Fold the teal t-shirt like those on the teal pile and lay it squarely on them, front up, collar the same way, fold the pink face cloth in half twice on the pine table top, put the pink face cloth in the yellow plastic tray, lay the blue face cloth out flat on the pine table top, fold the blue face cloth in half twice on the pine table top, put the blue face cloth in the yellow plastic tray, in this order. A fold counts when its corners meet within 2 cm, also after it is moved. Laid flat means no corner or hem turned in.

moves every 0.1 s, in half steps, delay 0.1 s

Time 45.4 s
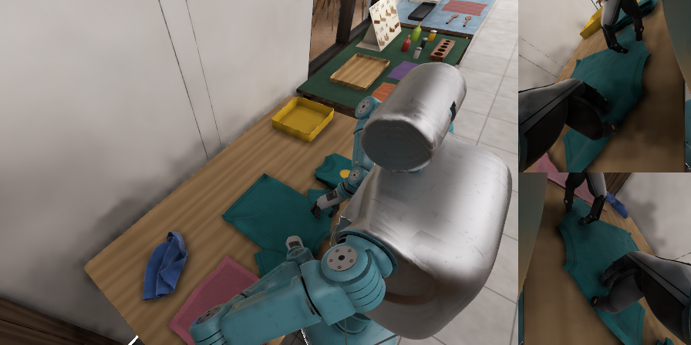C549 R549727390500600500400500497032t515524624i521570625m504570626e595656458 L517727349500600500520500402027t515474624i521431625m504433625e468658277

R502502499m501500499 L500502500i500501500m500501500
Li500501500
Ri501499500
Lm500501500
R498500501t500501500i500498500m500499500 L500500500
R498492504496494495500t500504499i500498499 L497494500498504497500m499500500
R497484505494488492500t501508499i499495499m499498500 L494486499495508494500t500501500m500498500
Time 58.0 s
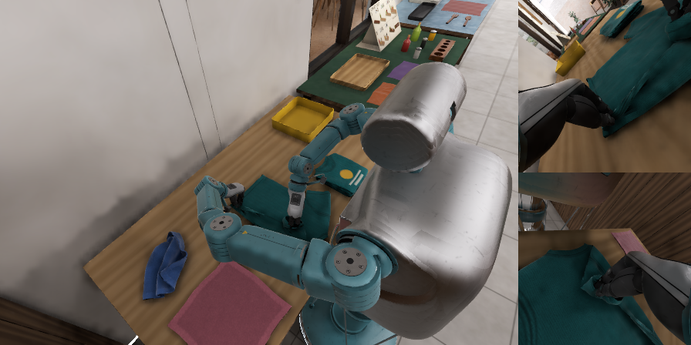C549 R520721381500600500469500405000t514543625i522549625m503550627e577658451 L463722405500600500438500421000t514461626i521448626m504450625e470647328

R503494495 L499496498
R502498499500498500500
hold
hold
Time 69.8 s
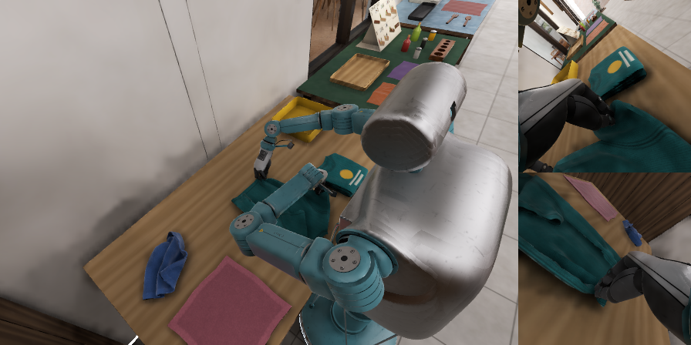C549 R489721438500600499438500421000t514540625i521545624m506550627e568654447 L544713411500600501458501409000t515461625i521449626m505451626e483662337

R493488491 L478474469498516501500
R491490489 L476478466500516500500
R491492489 L473482463499518498500
R490492487 L475484461499520498500
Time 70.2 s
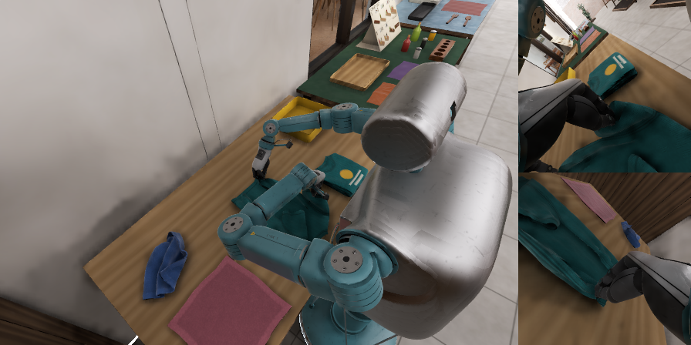C549 R487719436500600499438500421000t514540625i521545624m506550627e567653447 L539708405500600501447500415000t515461625i521449626m505451626e476656332

R490492487 L475490461500520500500
R491494489 L473496463498520501500
R491498489 L473500463498520501500
R491500489 L475504461499520498500
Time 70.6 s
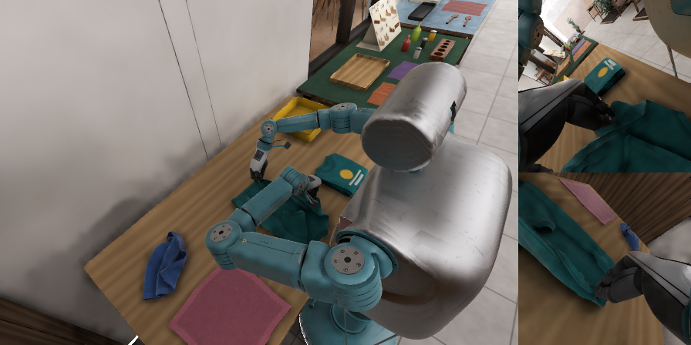C549 R486717433500600499438500421000t514540625i521545624m506550627e566653446 L533705396500600500435500424000t515461625i521449626m505451626e470652324

R491502489 L476510463499518498500
R491502489 L477514467500516500500
R493504491 L478516469500516500500
R494506492 L481520472498516501500
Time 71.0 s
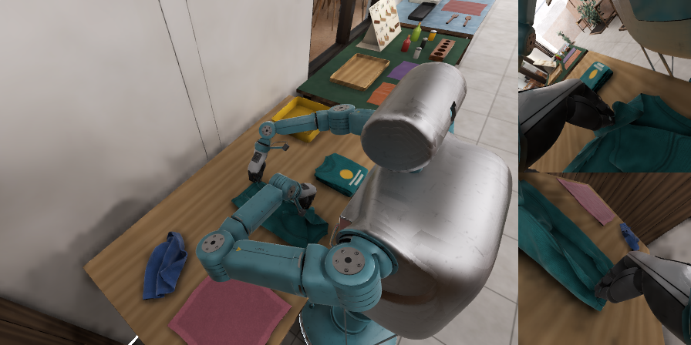C549 R484717431500600499438500421000t514540625i521545624m506550627e564653444 L528707389500600501425500433000t515461625i521449626m505451626e467651317

R494508492e492496496 L483524475498514501500
R495508494e492496496 L484524477500510500500e495500481
R496508495 L487524480499508498500
R496510495 L488524484500508500500
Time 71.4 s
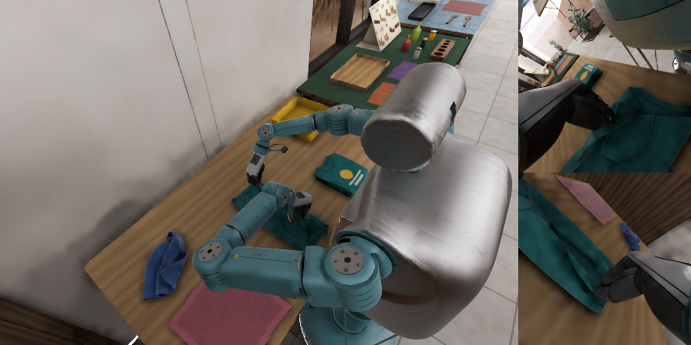C549 R482719429500600499438500421000t514540625i521546624m506550627e563653443 L524712383500600500419500441000t515461625i521449626m505451626e465651311

R496510495 L490526487500508500500
R498508497 L493524488498506501500
R498506497 L494522489498504501500
R499506498 L494520492500504500500
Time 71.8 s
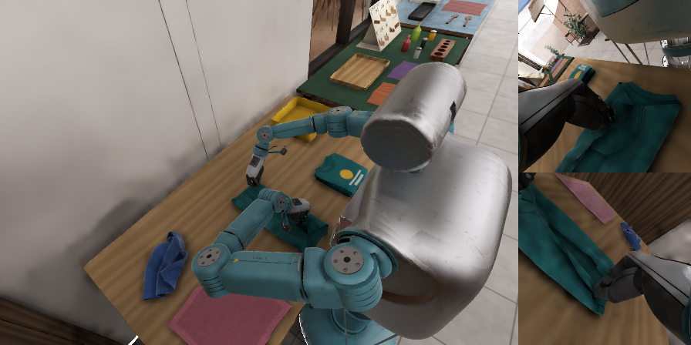C549 R482721428500600499438500421000t514540625i521546624m506550627e562654442 L522717380500600500416500446000t515461625i521449626m505451626e465653309

R499506498 L496514495
hold
L500502500
hold
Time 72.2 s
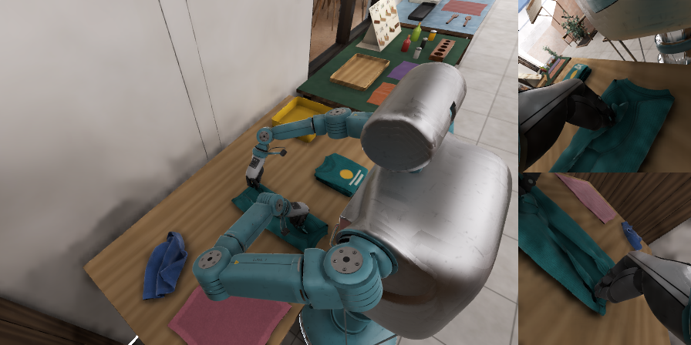C549 R481722428500600499438500421000t514540625i521546624m506550627e561654441 L521720379500600500415500447000t515461625i521449626m505451626e466654308

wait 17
Rt504527488i498487493m499490494 L500500500500502500500t503472487i498517492m500509494
Rt502509496i500502500m498503498 L500498500500504500500t501489495i500502498m499495499
Rt501489499i501519502m499514500 L500498500500504500500t500510499i499486501m500484500
R499498498t501484500i501521501m498524501 L500498500500504500500t500519500i500479500m500482500
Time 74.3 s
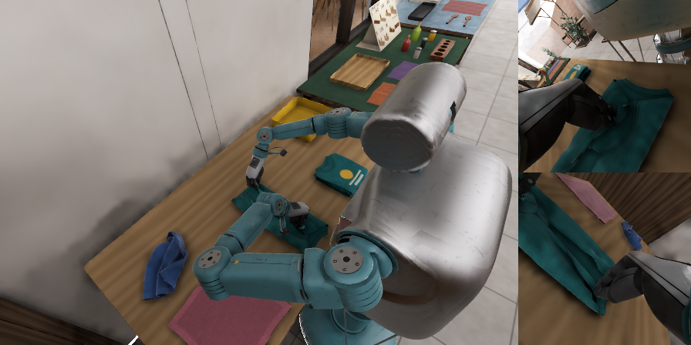C549 R481722428500600499438500421000t515541624i521549625m505552626e561654441 L521720379500600500414500449000t515459624i522449625m503448626e466654308

R499496498t501479501i500520501m499519500 L500496500t501522500i499479499m501485499
Rt500488501i499512500m499510499 L499496498t500513500i499488499m501489499
R501496502t500495500 L499496498t500504500i499496500
R500496500 L499494498
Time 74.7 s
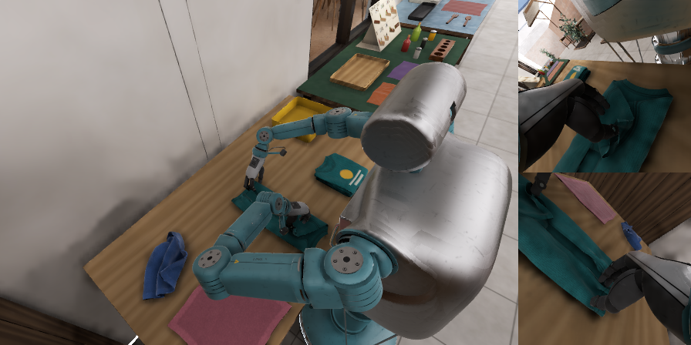C549 R481721428500600499438500421035t515522625i521571626m504573626e561654441 L521719378500600500413500450036t515479624i521427625m504430625e466654308

R500494500m500499500 L496490495
R502490499500502500500 L494488492500496500500t500499500
R503484498501504502500 L487484487500492500500
R505478496500504500500 L482478484500490500500
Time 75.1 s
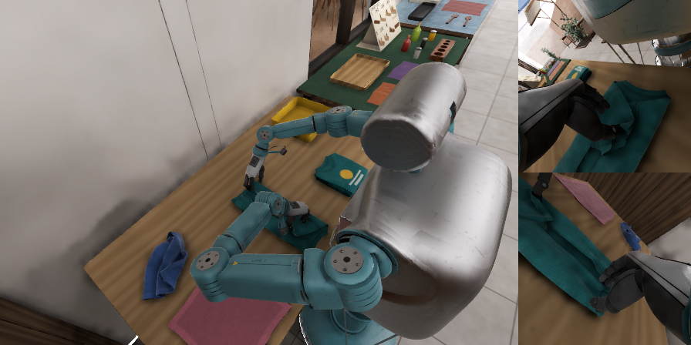C549 R482719428500600500437500422035t516522624i521572626m504572626e562653442 L520717377500600500414500448037t515479624i521428625m505428625e465652307

R508474497500506500500 L477474480500486500500
R509472495500508500500 L473472478500482500500
R511470494500508500500 L470468475500480500500
R511468494500508500500 L472468474500482500500
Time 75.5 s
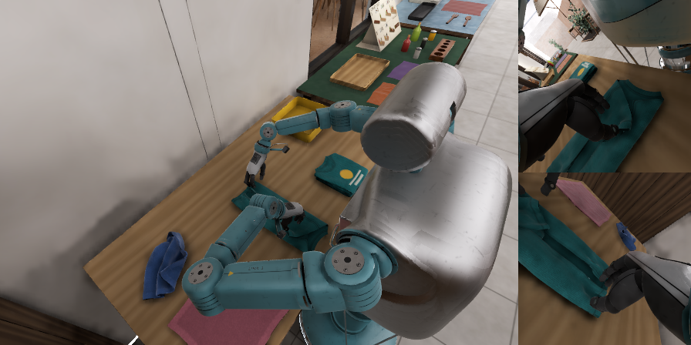C549 R483714427500600500434500425035t516522624i521572626m504572626e566651447 L515711373500600500421500439036t515478624i521428625m505428625e463649299

R505480496 L481480482500488500500
hold
R500500500
L501500502
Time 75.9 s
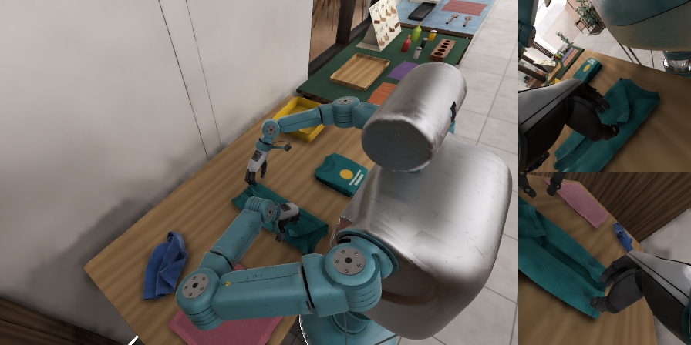C549 R484710426500600500432500427035t516522624i521572626m504572626e568649449 L511708370500600500426500433036t515478624i521428625m505428625e462646292

B499500500
B490501500
B476502500
R502496496500500500500 B465503500
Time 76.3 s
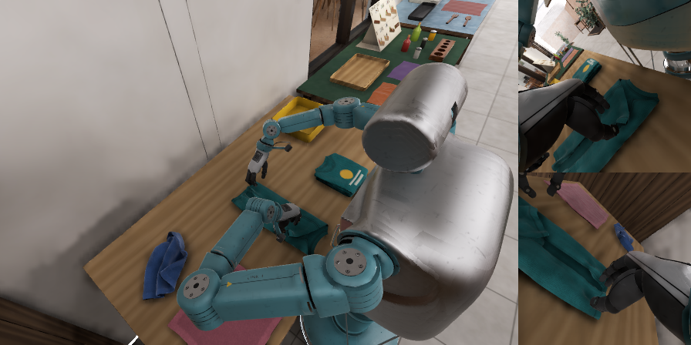C549 R486711425500600500432500427035t516522624i521572626m504572626e569649448 L513708368500600500426500433036t515478624i521428625m505428625e463646291

B463503500
R500500500 B471502500
B487501500
hold
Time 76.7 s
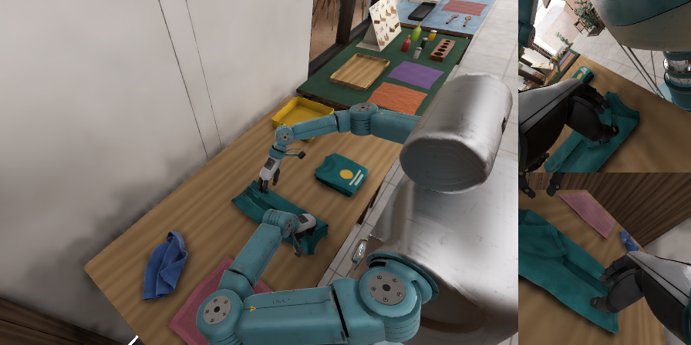C549 R497710414500600500432500427035t516522624i521572626m504572626e580649438 L524707358500600501425500433036t515478624i521428625m505428625e474646281

hold
hold
hold
hold
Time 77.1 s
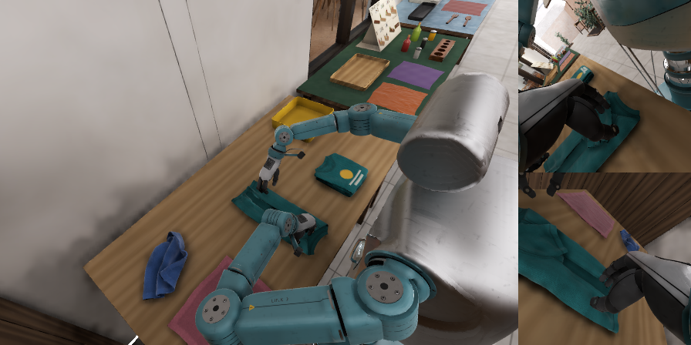C549 R496710415500600500432500427035t516522624i521572626m504572626e580649438 L524708359500600500425500433036t515478624i521428625m505428625e474646281

hold
R497498510500510500500 L479500509500488500500m500499500
R496496518500520500500 L458500518500476500500t500496499i500503499m500501500
R496496524500524500500 L449500522500470500500t500499500i500501500
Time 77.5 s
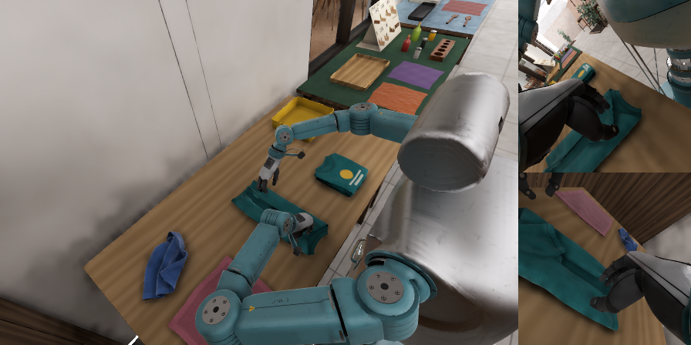C549 R496710416500600500428500431035t516522624i521572626m504572626e580649438 L521707360500600500430500429036t515478624i521428625m505427625e474646281

R493498523500524500500 L450502524500470500500t500497500i500502500m500501500
R495498522500524500500 L451502526500470500500t500494500i500503500m500501500
R493498521500524500500 L451500526500470500500t500501500i500499500
R492498519500524500500 L451500526500470500500
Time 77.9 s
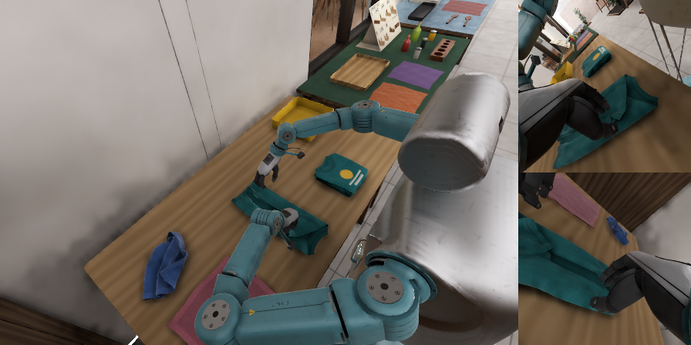C549 R495709421500600500417500444035t516522624i521572626m504572626e583647440 L510708365500600500447500415029t515474624i521431625m505429625e474646279

R491498517500524500500 L453502527500470500500i500498500
R491500517500524500500 L454502531500470500500
R490500516500524500500 L454500531501470502500e498496514
R488500514500524500500 L454500531501472502500
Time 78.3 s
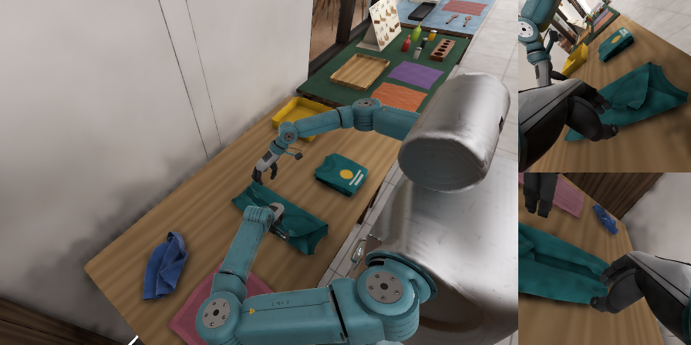C549 R493709425500600500408500460035t516522624i521572626m504572626e583646441 L500708371501600500467500405034t515477624i521429625m505429625e474647280

R489498511500524500500 L453502534501472502500
R487502510500524500500e494486499 L454504536500470500500
R486502511498524501500 L454504539500468500500
R486502511498526501500 L451504544502466499500
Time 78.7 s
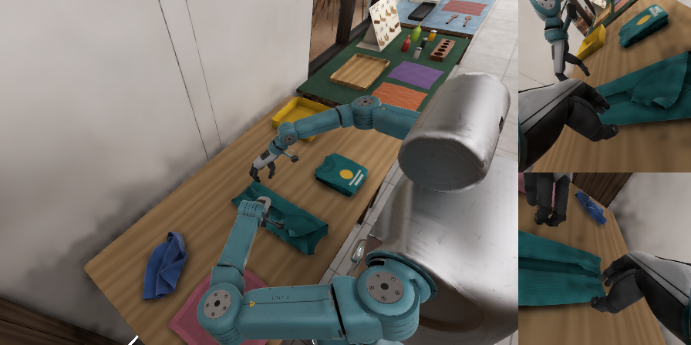C549 R490709428500600499403500478035t516522624i521572626m504572626e583644441 L490708379501600500489500401034t515477624i521429625m505429625e474647284

R485506510497528502500 L449506545503466498500
R485506510497528502500 L449508548505466496500
R485508510497528502500 L449508548505466496500
R483508508495528504500 L452510548503466498500
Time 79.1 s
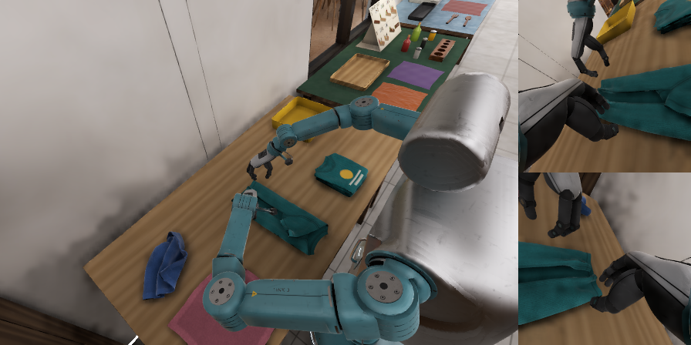C549 R487710430498600497400498498035t516522624i521572626m504572626e581644440 L479710389503600502514502401034t515477624i521429625m505429625e475649291

R483510508495526504500 L455510546504468499500
R486510508494524502500 L458512543503470498500e511506543
R488510507496522501500 L461512541503474498500
R487510506498520501500 L467510536503478498500
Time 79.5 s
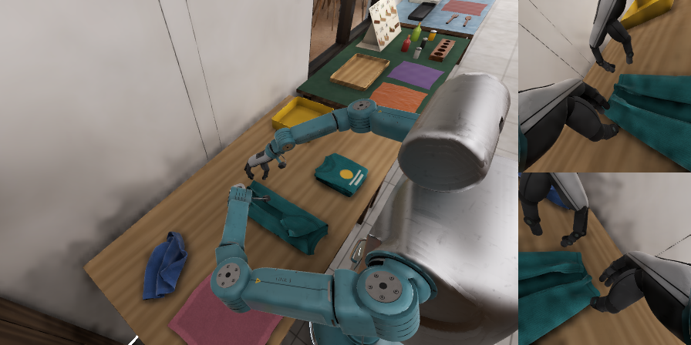C549 R483712431496600494402497517035t516522624i521572626m504572626e579646438 L469712399505600505537503407034t515477624i521429625m505429625e478652301

R488512504498516501500 L474510531502480499500
R491514502497512500500 L478512527500484500500
R491514502499510498500 L483516524499486498500
R491514502499510498500 L485518520499488498500
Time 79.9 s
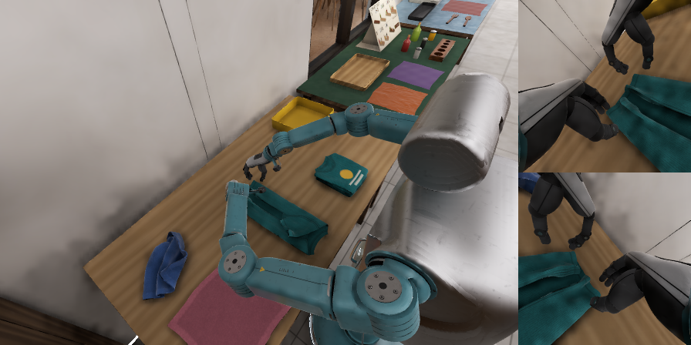C549 R481715432495600493404497528035t516522624i521572626m504572626e577648436 L464715405506600507549503413034t515477624i521429625m505429625e481653309

R490518500498508497500 L486518518499490498500
R492520499498506497500 L490518516498492497500
R494520499498506497500 L494518512498494497500
R497512500 L498512507
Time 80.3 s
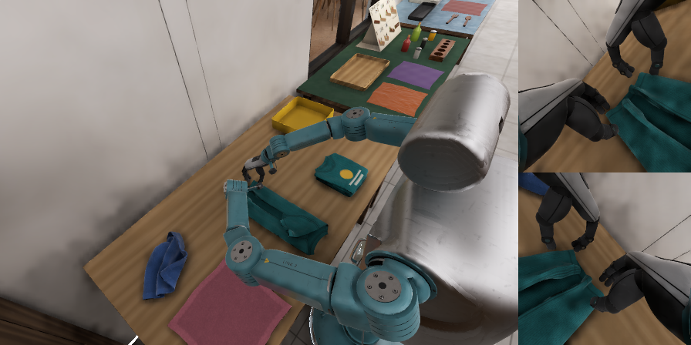C549 R479719432496600491406500533035t516522624i521572626m504572626e574649433 L461719409508600505555500417034t515477624i521429625m505429625e484655315

hold
hold
hold
R498506501 L500506503
R497514502 L498512504
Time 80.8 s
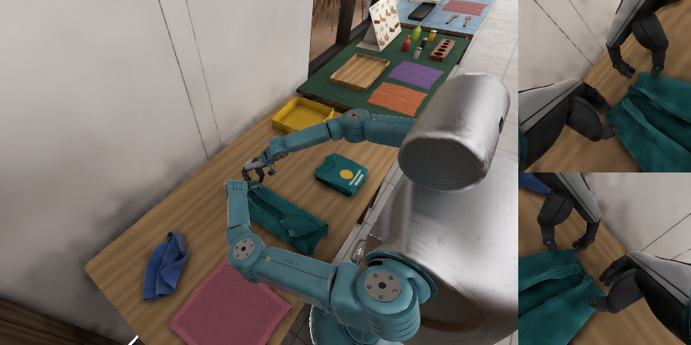C549 R479720432497600491406500534035t516522624i521572626m504572626e573650432 L461720409508600505556500417034t515477624i521429625m505429625e485655317

R496518501 L498516507
R496518501 L497518505
R496518501 L498518504
R497516502 L498516504
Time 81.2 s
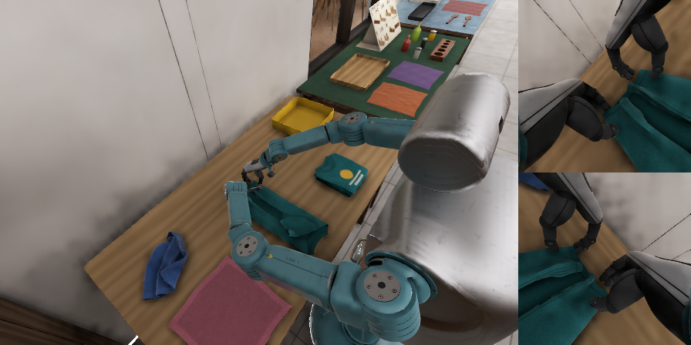C549 R478723432497600491406500534035t516522624i521572626m504572626e572652429 L461723410508600505556500417034t515477624i521429625m505429625e487657319

R497516502 L498516504
R497516500 L498516504
hold
R500504500
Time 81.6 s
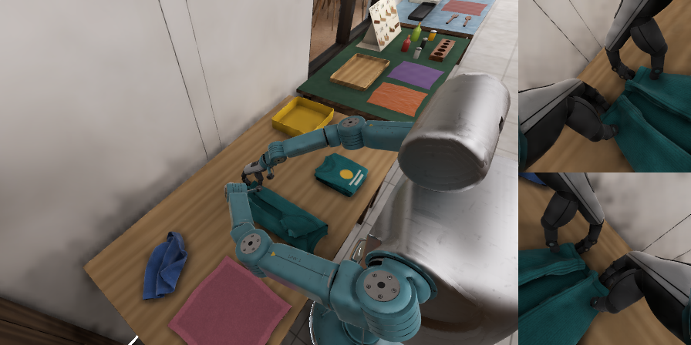C549 R477726432497600491406500534035t515522624i521572626m504572626e570654427 L460726411508600505556500417035t515478624i521429625m505429625e489658322

L500506500
hold
Rt500503500i500496500m500497500 Lt500498500i500502500m500502500
Rt500505500i500494500m500494500 Lt500495500i500504500m500504500
Ri500494500
Rt500505500i500494500m500494500 Li500504500m500504500
